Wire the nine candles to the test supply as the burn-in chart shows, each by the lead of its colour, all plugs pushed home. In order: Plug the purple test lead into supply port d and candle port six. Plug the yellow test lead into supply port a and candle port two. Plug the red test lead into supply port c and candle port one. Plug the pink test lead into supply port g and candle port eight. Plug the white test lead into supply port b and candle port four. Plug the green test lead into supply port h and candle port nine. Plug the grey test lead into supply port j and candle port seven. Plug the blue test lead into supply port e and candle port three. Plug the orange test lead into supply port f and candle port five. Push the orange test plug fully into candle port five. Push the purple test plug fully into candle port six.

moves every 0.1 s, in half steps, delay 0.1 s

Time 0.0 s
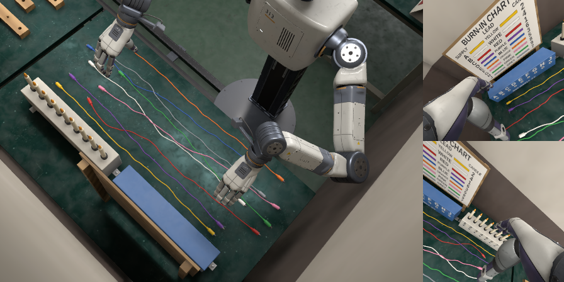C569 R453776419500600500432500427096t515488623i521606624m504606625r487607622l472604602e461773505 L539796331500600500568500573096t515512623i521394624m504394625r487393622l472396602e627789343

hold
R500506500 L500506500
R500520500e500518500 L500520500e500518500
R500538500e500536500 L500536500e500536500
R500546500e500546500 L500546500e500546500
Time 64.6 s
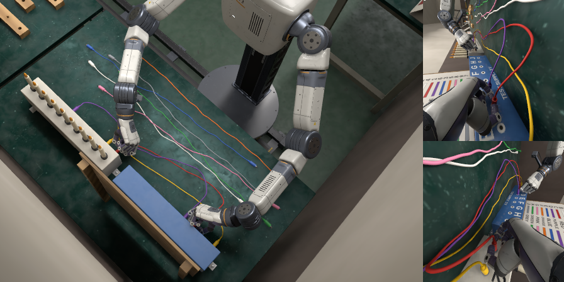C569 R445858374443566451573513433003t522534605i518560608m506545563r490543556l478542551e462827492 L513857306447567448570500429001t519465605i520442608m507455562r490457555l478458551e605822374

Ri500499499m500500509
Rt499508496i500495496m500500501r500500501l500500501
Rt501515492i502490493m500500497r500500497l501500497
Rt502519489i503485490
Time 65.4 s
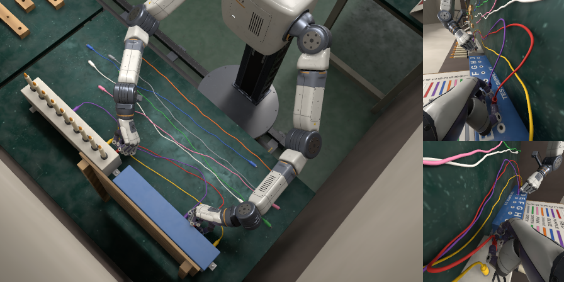C569 R445858374443566451573513433000t519536606i519558608m506544569r490540561l479539555e462827492 L513857306447567448570500429001t519465605i520442608m507455562r490457555l478458551e605822374

R494504497i501493496m500500497r500501497l500500498
Rm500500497
hold
Rt501509495i502491495m500500497r500501498l500501499
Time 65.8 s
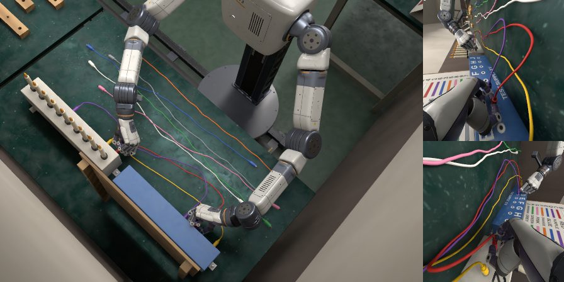C569 R445858374443566451573513433000t519536606i518558608m506544565r490541558l479539553e462827492 L513857306447567448570500429001t519465605i520442608m507455562r490457555l478458551e605822374

Rt501511494i502489494m500501498
R494506497t501513493i502488493l500501499
R492506497i502487493m500501499r499501499l500501499
R489504494t502515491i503485492l500501499
R485502492t502517490i503484490r500501499l500501499
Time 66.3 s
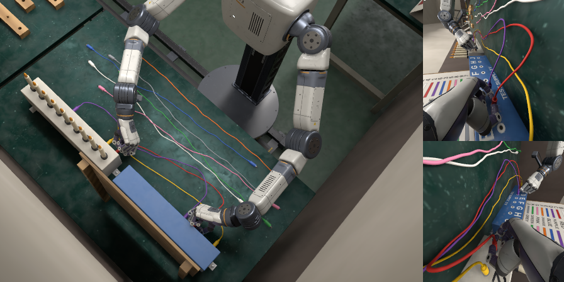C569 R445858374443566451573513433000t520536605i519558608m506545563r490542556l478540552e462827492 L513857306447567448570500429001t519465605i520442608m507455562r490457555l478458551e605822374

R486502488i501484490r500501500
R482500487499502501500
R478498485t502515491i503484491
R476498484
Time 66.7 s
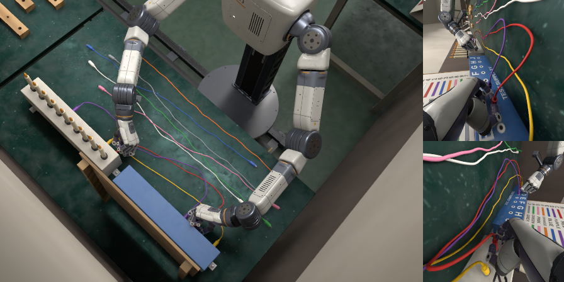C569 R445859374443566451573513433000t521538604i518558608m506545563r490543556l478541551e462826491 L513857306447567448570500429001t519465605i520442608m507455562r490457555l478458551e605822374

Rt498514493i503483490
hold
hold
hold
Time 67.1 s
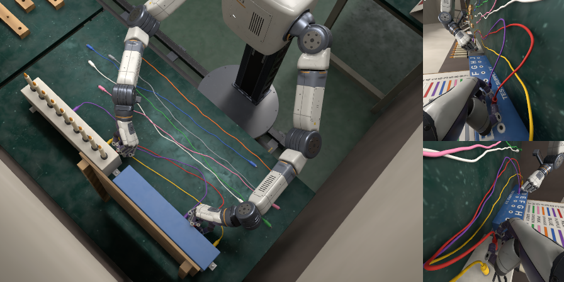C569 R444859373443566451573513433000t522538603i520558607m506545563r490543556l478541551e462826491 L513857306447567448570500429001t519465605i520442608m507455562r490457555l478458551e604822373

R492502494
R503504500499500499500t498512495i502485491
R508504503
R510504505
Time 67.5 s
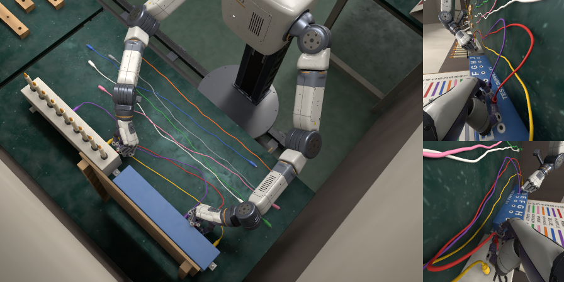C569 R444859374443566451572513432000t520539603i519557608m506545563r490543556l478541551e462827492 L513857306447567448570500429001t519465605i520442608m507455562r490457555l478458551e605822374

R511496506t500510495i502487492
R513490507t501512494i503486491
R505490506t500505498i500494496
R501496501t499502500i499497499r500500499l500501500
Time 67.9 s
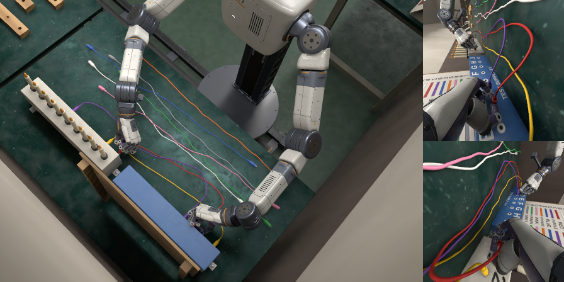C569 R446857375443566451573512432000t519542603i521552605m506545563r490543556l478541551e462827494 L513857306447567448570500429001t519465605i520442608m507455562r490457555l478458551e605822374

R499498499t501503500i501496499
hold
Rt501505498i501494497
Rt501508497i502492496
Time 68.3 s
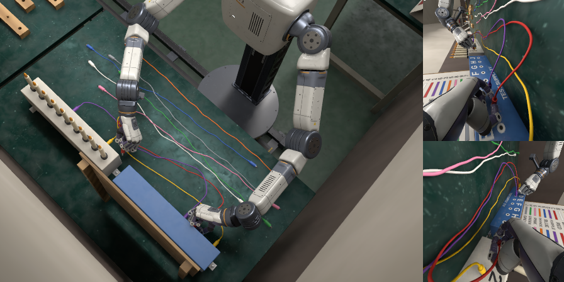C569 R447856376443566451573512432000t518541604i520552607m506545563r490543555l478542551e462827494 L513857306447567448570500429001t519465605i520442608m507455562r490457555l478458551e605822374

Rt501509496i502491495
Rt501511494i502489493
Rt502512493i503488492 L497504497500500500500
hold
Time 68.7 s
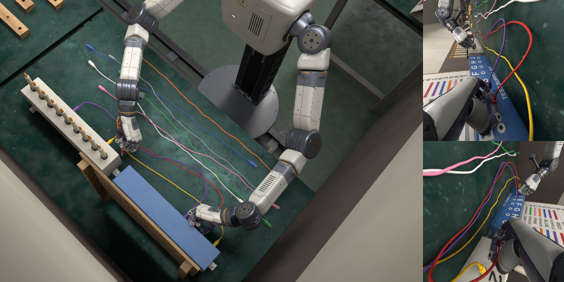C569 R447856376443566451573512432000t518542605i519552607m506545563r490543555l478542551e462827494 L513857306447567448570500429001t519465605i520442608m507455562r490457555l478458551e605822374

hold
hold
hold
R500502500
